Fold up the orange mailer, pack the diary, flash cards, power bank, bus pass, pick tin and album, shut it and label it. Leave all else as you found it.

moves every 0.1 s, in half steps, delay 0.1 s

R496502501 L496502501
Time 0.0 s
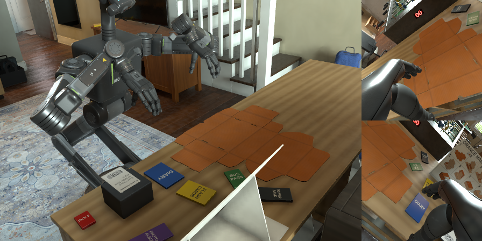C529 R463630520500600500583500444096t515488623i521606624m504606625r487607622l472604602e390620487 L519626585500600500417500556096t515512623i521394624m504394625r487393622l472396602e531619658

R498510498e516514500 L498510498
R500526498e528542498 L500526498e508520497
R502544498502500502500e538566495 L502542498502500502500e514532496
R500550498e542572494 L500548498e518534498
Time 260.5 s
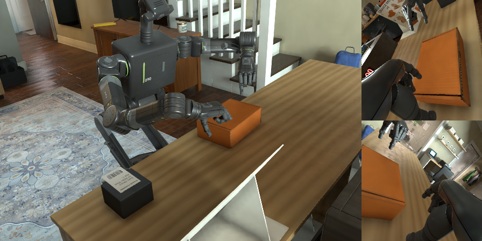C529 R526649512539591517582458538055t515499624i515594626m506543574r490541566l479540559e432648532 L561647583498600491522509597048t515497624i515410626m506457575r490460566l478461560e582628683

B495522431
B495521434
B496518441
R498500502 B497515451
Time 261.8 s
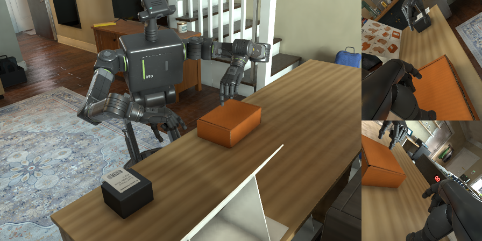C529 R486649504542591504590458509055t515499624i515594626m506543574r490541566l479540559e403648553 L542647561495600493552509585048t515497624i515410626m506457575r490460566l478461560e593628648

Rt500496500i502505500m499503518r500498510l501498503
Rt500492500i504508500m498522541r499507535l502496519
Rt500491499i505507500m498544545r495538553l498517543
Rt500493499i504506499m499553531r498562543l493552543
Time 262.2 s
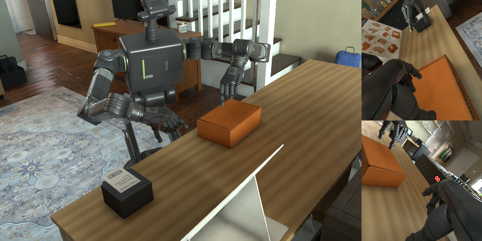C529 R486649504542591504590458509069t515493624i518601625m505553606r489541590l480535572e403648553 L542647561495600493552509585048t515497624i515410626m506457575r490460566l478461560e593628648

Rm500540511r499557519l491561524
Ri501503499m500522501r501527502l495547500
Rm500510499r500512498l499520494
Rr500506499l501508496
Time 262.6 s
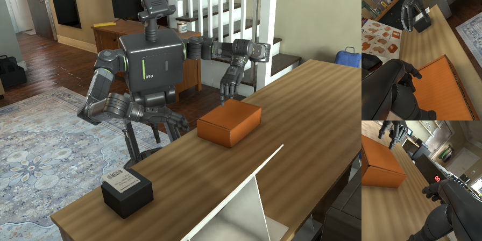C529 R486649504542591504590458509096t515488623i521605624m504603626r488601622l472599605e403648553 L542647561495600493552509585048t515497624i515410626m506457575r490460566l478461560e593628648

R490500501500504498500t500508501i500496501m500496500r500498499l501498501 L505500507
R466498501497512492500t500514501i500490501m500489500r500489500l500493504 L528500527504496497500
R437498500494524487500t500515501i500489500m500488500r500488500 L550500544506492497500
R417496499493532481500t500513500i500492499m500488500r500488500l500491504 L561500552508492497500
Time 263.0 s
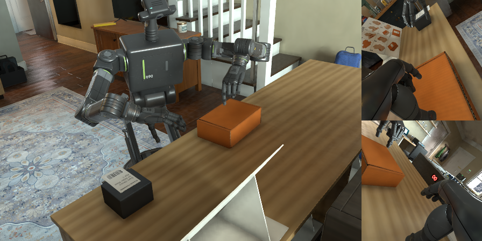C529 R482649504545589501589455505084t515499624i521596627m504598625r488597622l472597606e400650554 L545647564496600494550507586048t515497624i515410626m506457575r490460566l478461560e594628650

R411498496493534479500t500513500i500492499m500488500r500488500l500489502 L562500554508492497500
R412500489493536477500t500514500i500488500m500488500r500488500l500488501 L564502554507492495500
R415500485491536479500t500513500i500488500m500488500r500488500l500488500 L564502554507492495500
R419502481491536479500t500510500i500488500m500488500r500488500l500489500 L564502554507492495500
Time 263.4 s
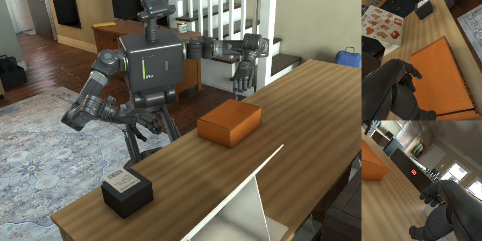C529 R465648501556581484580442486053t515515624i521584625m504583625r488582622l472582609e381660563 L558647575499600498545502589048t515497624i515410626m506457575r490460566l478461560e596627663

R422502478491534479500t500509500i500488500m500488500r500488500l500488500 L564500554507492495500
R428506473493534479500t500508500i500488500m500488500r500489500l500495500e449520545 L566500554508490497500
R434506470493530481500t500502500i500495500m500495500r500495500l500495500 L557500547508492497500
R439510468494528485500t500503500i500495500m500496500r500497500 L534502530
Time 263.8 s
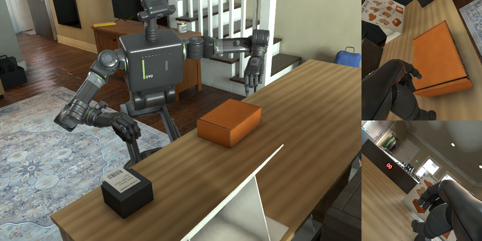C529 R450648496561572465566430472028t515526624i521569625m504568626r488568622l472571609e368666574 L571647585501600503540496592048t515497624i515410626m506457575r490460566l478461560e596625675

R443512467494524487500i500498500
R445516467494522487500t500499500i500499500m500499500
R447516465494522487500t500502500i500499500m500499500
R449518462496524486500
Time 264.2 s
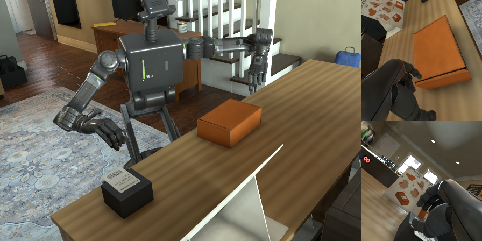C529 R438650487560563451552422464025t515526625i521567625m504566626r488566622l472568609e364671581 L574647588502600505539495592048t515497624i515410626m506457575r490460566l478461560e595625679

R453520462496522486500t500502500
R457522463496520488500i500499500
R463518467495518491500
R479510481497512494500
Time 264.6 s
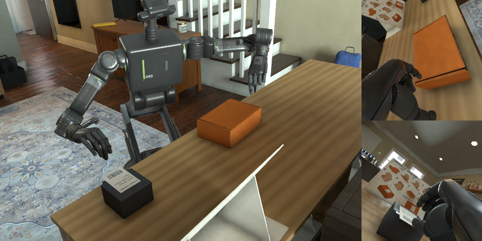C529 R430653480558557442541418460022t515528625i521565625m504565626r488566622l472568609e365674583 L574647588502600505539495592048t515497624i515410626m506457575r490460566l478461560e595625678

R491506493
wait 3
R500500502
R502506500
R503524496
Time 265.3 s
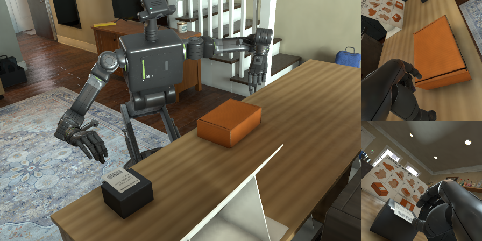C529 R428654478557556440538417459022t515528625i521565625m504565626r488566622l472568609e367676584 L574647588502600505539495592048t515497624i515410626m506457575r490460566l478461560e595625678

R509542489
R515544480
R521534475
R523518477
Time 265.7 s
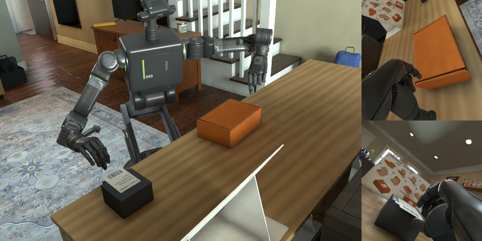C529 R430660476557556440538417459022t515528625i521565625m504565626r488566622l472568609e371679583 L574647588502600505539495592048t515497624i515410626m506457575r490460566l478461560e595625678

R521508479
R518502482
R512502484
R507502493
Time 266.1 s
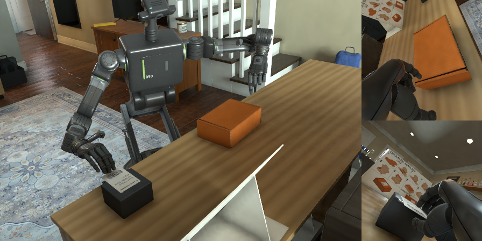C529 R434662471557556440538417459022t515528625i521565625m504565626r488566622l472568609e377679580 L574647588502600505539495592048t515497624i515410626m506457575r490460566l478461560e595625678

hold
hold
hold
hold
hold
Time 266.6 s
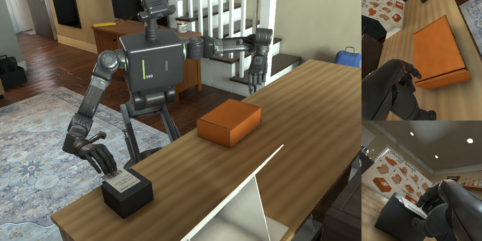C529 R435663470557556440538417459022t515528625i521565625m504565626r488566622l472568609e378679579 L574647588502600505539495592048t515497624i515410626m506457575r490460566l478461560e595625679

hold
R498502498
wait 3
Rt500504500i500496500m500496500r500496500l500496500
Rt500505500i500495500m500494500r500495500l500495500
Rt500505500i500495500r500495500l500495500
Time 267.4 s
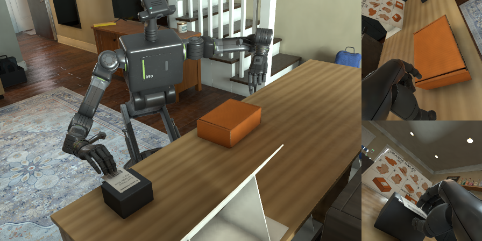C529 R435663470557556440538417459021t515529625i521564625m504565626r488565622l472567609e378679578 L574647588502600505539495592048t515497624i515410626m506457575r490460566l478461560e595625678

Rt500505500i500495500m500494500r500495500l500494500
R498500502t500505500i500495500m500494500r500495500l500494500
Rt500505500i500494500m500494500r500495500l500494500
Rt500505500i500494500m500494500r500495500l501494500
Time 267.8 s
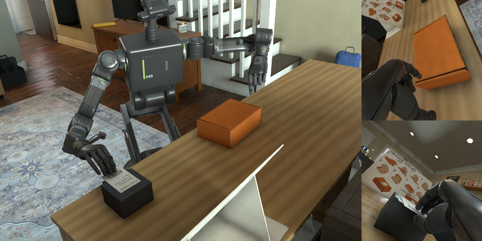C529 R435663470557556440538417459005t515536625i521557626m504556626r488558622l472559609e378679579 L574647588502600505539495592048t515497624i515410626m506457575r490460566l478461560e595625678

Rt500505500i500494500m500499500r500495500l501495500
Rt500504499i500498499m500498499r500495500
Rt501511496i500494497m500496497r500493500l500495500
Rt502518492i499490495m500493496
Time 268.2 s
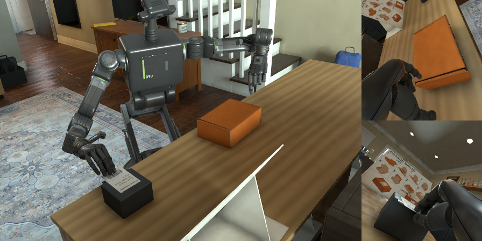C529 R435662470557556440538417459002t515537625i521553626m504554626r488552622l473553609e378679579 L574647588502600505539495592048t515497624i515410626m506457575r490460566l478461560e595625678

Rt502524490i499490495m500493497r500497498
Ri499491495r501496498
Rr501495498
R500508500i499490495r501496498
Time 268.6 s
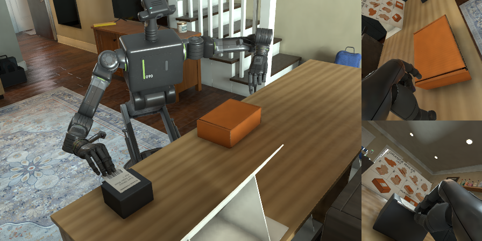C529 R435662470557555439538417460000t515539624i521552626m504552625r487550622l472550610e378678578 L574647588502600505539495592048t515497624i515410626m506457575r490460566l478461560e595625678

Rt503520492r501495498
hold
R498506500
R498504500
R500494500
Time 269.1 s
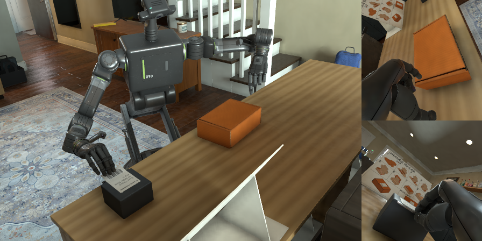C529 R435662470557555439538417460000t515540624i520552625m504553625r487550622l472549609e378679578 L574647588502600505539495592048t515497624i515410626m506457575r490460566l478461560e595625678

R500484498
R502478498
R502472498
R503470496
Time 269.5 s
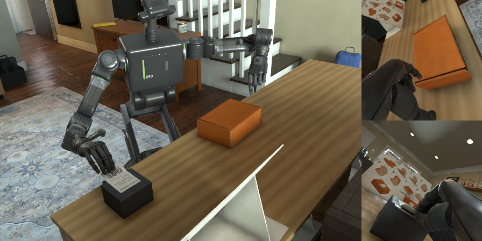C529 R436659469557556440539417460000t515541624i520552625m504552625r488549622l472549609e377677577 L574647588502600505539495592048t515497624i515410626m506457575r490460566l478461560e595625678

R505468493
R505466493e494474483
R505462495t502517492i500489495
R503454496
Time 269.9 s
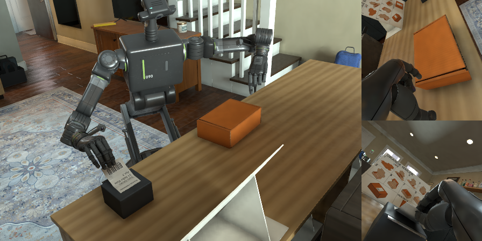C529 R437651468557556440539417459000t515542623i520552625m504552625r488546621l472549609e376672574 L574647588502600505539495592048t515497624i515410626m506457575r490460566l478461560e595625679

R503448496
R502444498
R502450500
R500470502t501516494
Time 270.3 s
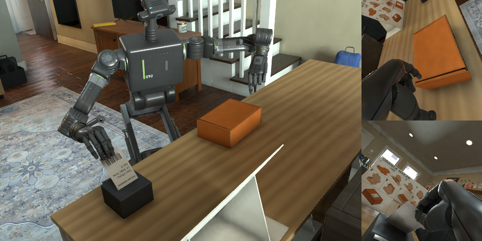C529 R438642467557556440538417459000t515542623i520552625m504552625r488545621l472549609e376668571 L574647588502600505539495592048t515497624i515410626m506457575r490460566l478461560e595625679

hold
hold
hold
R530498530
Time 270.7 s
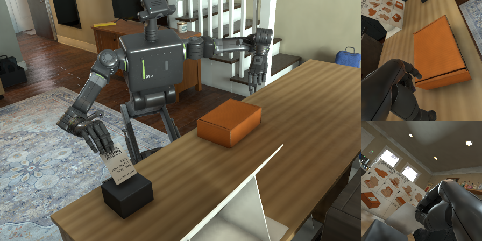C529 R438638467557556440539417459000t515542623i520552625m504552625r488545621l472549609e375666570 L574647588502600505539495592048t515497624i515410626m506457575r490460566l478461560e595625679

R564494558500498500500
R585492578500496500500
R589490581500496500500
R592494583500496500500
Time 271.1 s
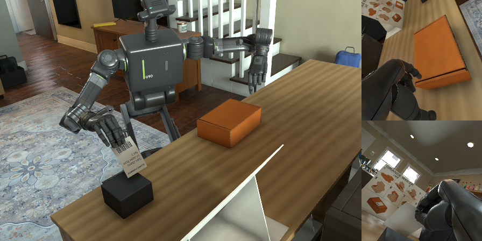C529 R448637476557556440539417460000t515542623i520552625m504552625r488545621l472549609e375668571 L574647588502600505539495592048t515497624i515410626m506457575r490460566l478461560e595625679

R592494583500496500500
R587494581
R588494583
R587496581500498502500
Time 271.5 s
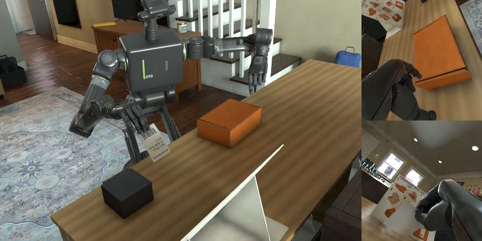C529 R469635494559556442540417460000t515542623i520552625m504552625r488545621l472549609e388679574 L574647588502600505539495592048t515497624i515410626m506457575r490460566l478461560e595625679

R587498581502496502500
R587498579
R585500578500496500500
R580500574
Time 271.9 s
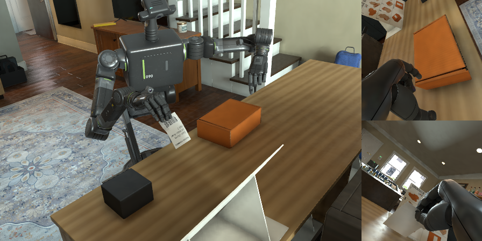C529 R487635510559557443541418460000t515542623i520552625m504552625r488545621l472549609e404685576 L574647588502600505539495592048t515497624i515410626m506457575r490460566l478461560e595625678

R576502573500498500500e568512511
R574502571e546496498
R574502571500498500500e528482482
R574500571500496500500e524472471
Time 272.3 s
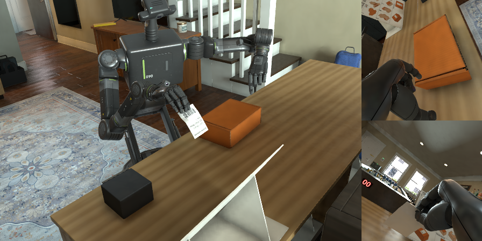C529 R501635523559558444542418461000t515542623i520552625m504552625r488545620l472549609e412686578 L575647588502600505539495592048t515497624i515410626m506457575r490460566l478461560e595625678

R574504571e528468466
R574504569e534460465
R574504569500498500500e540456464
R574502569500496500500e551462477
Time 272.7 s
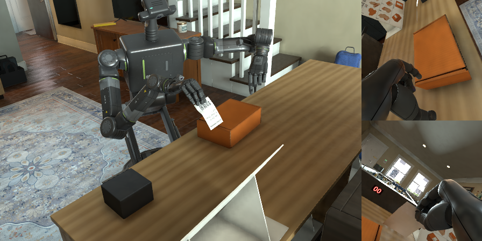C529 R517635537560558445543418461000t515542623i520552625m504552625r488545620l472549609e417681573 L574647588502600505539495592048t515497624i515410626m506457575r490460566l478461560e595625678

R574506571t500515494i500487495m501494497e568478499
R574506571502496502500
R569510567
R549518548
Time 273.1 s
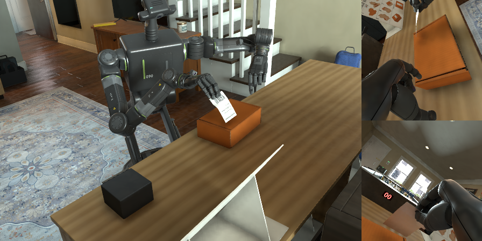C529 R532636551561558446544419462000t515542623i521552625m504552625r488545621l472549609e429677572 L574647588502600505539495592048t515497624i515410626m506457575r490460566l478461560e595625678

R526526527500498500500
R505520509
hold
hold
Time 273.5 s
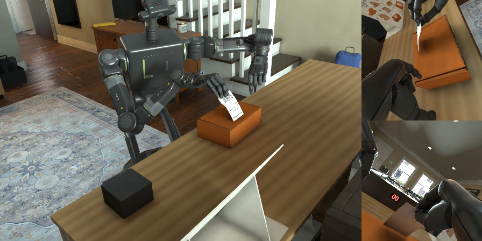C529 R539640557561559447545419462000t515542624i521552625m504552625r488545620l472549609e436679577 L574647588502600505539495592048t515497624i515410626m506457575r490460566l478461560e595625678

hold
R495512505 L481500466502502498500
R489524508 L463502432504504497500e505504413
R483532510e483516506 L450502412506506497500
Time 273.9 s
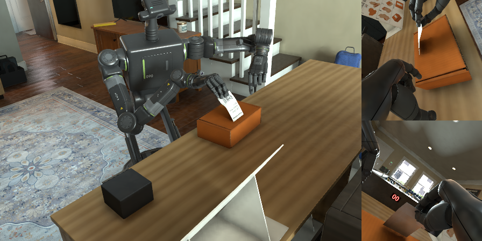C529 R539640558561559447545419462000t515542624i521552625m504552625r488545621l472549609e435679577 L574647586502600505539495592048t515497624i515410626m506457575r490460566l478461560e596625676

R480532513e479516507 L450500412506506497500
R480530519 L450498414505508495500
R480534519 L449502420505510495500
R484536514 L452504428507512495500
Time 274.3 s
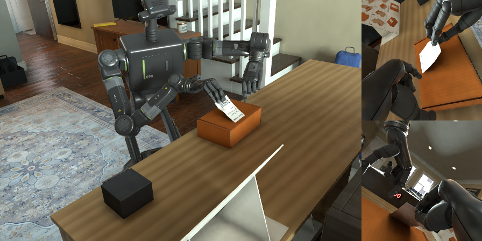C529 R536647560561559447545419462000t515542624i521552625m504552625r488545620l472549609e431683579 L564647568504599509543490589048t515497624i515410626m506457575r490460566l478461560e594625653

R487536510 L456510439509512495500
R491536509 L469524466507510495500
R491532507 L481534492
R495522505 L493528507
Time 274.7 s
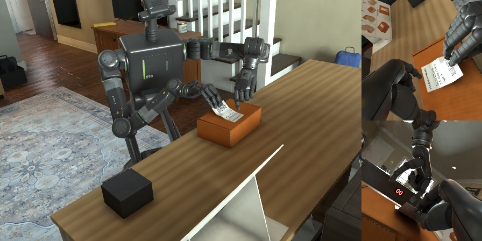C529 R533654562561559447545419462000t515542624i521552625m504552625r488546621l472549609e425688583 L556650556509598515550482585048t515497624i515410626m506457575r490460566l478461560e589626637

hold
hold
Rt501515494i499488494r500497498
hold
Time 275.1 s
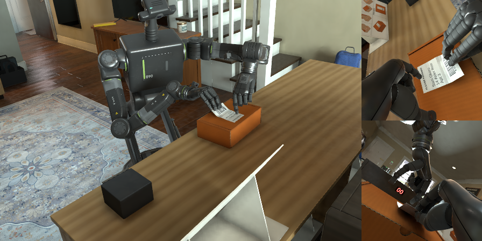C529 R533656563561558447545419462000t515542624i521552625m504552625r488547621l472549609e425689584 L556652557509598515550483585048t515497624i515410626m506457575r490460566l478461560e590627638

L496506501
L496514501
L496522503
L496526503
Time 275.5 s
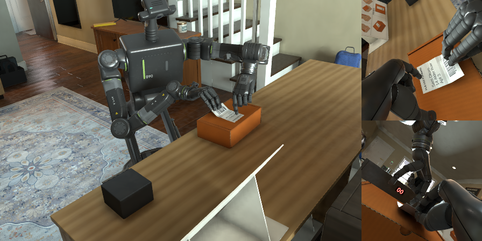C529 R533656563561559447545419462000t515542624i520552625m504552625r487547621l472549609e425689584 L555653557509598515550483585048t515497624i515410626m506457575r490460566l478461560e590627638

L496522503
hold
hold
Rm500495497r501496498
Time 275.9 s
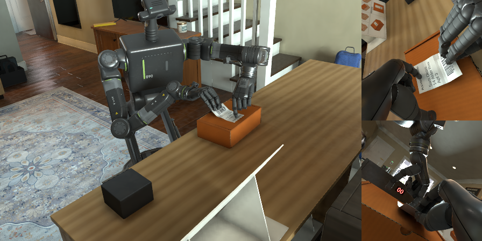C529 R533656563561559447545419462000t515541624i520552625m504552625r487547621l472549609e425689584 L555657557509599514550483585048t515497624i515410626m506457575r490460566l478461560e590629638

hold
Rt501511496i500491497m500496499r501497499
Rt500504499i500497499m500499500r500499500
Rt500499500i500501500m501500500r500501500l500501500
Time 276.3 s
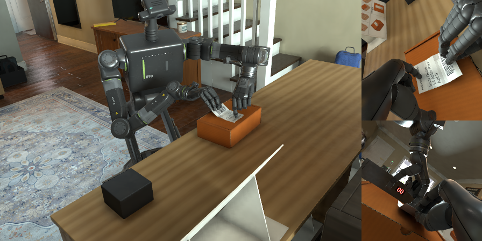C529 R533656563561559447545419462000t515541624i520552625m504552625r487547621l472549609e425689584 L555657557509599514550483585048t515497624i515410626m506457575r490460566l478461560e590629639

Rt500499500m500502500r500502500l500502500
Rt500498500i500502500m500502500r500503500l500503500 Li500500499
Rt500498500i500503500m500503500r500503500l500503500
Rt500494500i500506500m500507500r500507500l500507500
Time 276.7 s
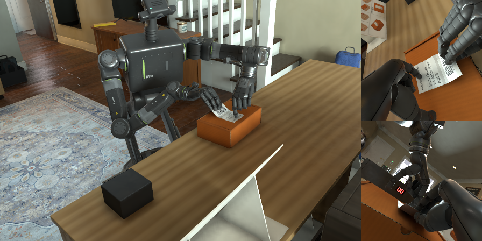C529 R533656562561559447545419462000t515539624i520554625m504554626r487550621l472552609e425689584 L555657557509599514550483585048t515497624i515410625m506457575r490460566l478461560e590629639

Rt500488500i500509500m500510500r500515501l500515500
Rt499488500i500508500r500513500l500512500
Rt499490500r500508500l500508500 Li500500501
Rt499494500
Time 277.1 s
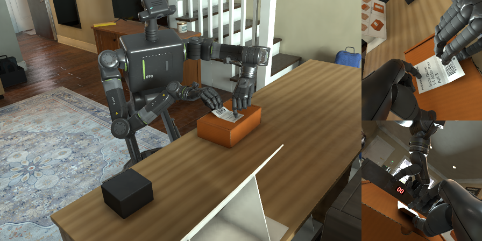C529 R533656562561559447545419462020t515528624i520563625m504564625r487563621l472565609e425689584 L555657557509599514550483585048t515497624i515410625m506457575r490460566l478461560e590629639

hold
hold
R496500503t499497500
hold
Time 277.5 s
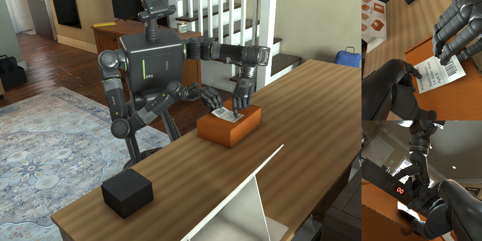C529 R533656562561559447545419462023t515526624i520564625m504564626r487564621l472566609e425689584 L555657557509599514550483585048t515497624i515410625m506457575r490460566l478461560e590629639

R496498503t499498501
Rt499499501
hold
R496500503t500501500
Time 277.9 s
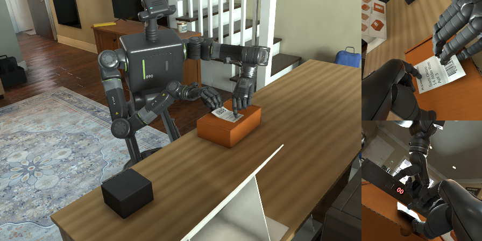C529 R533656563561559447545419462024t515525625i520564625m504564626r487564621l472566609e425689584 L555657557509599514550483585048t515497624i515410625m506457575r490460566l478461560e590629639

R487496510
R478492517t500502500e493496495
R471490524e489498495
R469494524500496502500t500503500
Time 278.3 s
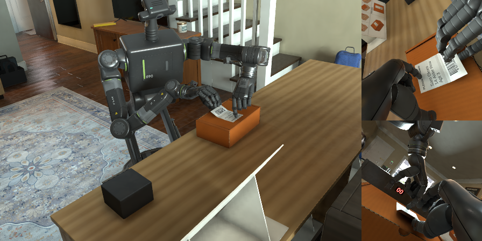C529 R530654565561559447545419462022t515527625i520564625m504564626r487564621l472566609e423689584 L555657557509599514550483585048t515497624i515410626m506457575r490460566l478461560e590629639

R464500529506480511500
R456504534511464523500 Li499500500
R451508539514452528500
R451514541516448532500
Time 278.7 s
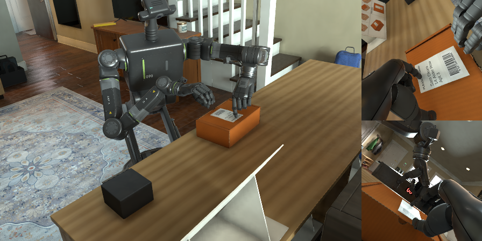C529 R523655571563567460558426467020t515529625i520564625m504564626r487564621l472566609e417686579 L555657557509599514550483585048t515497624i515410626m506457575r490460566l478461560e590629639

R453524541516448532500
R459528538514454528500
R473520524509470519500
R489508511
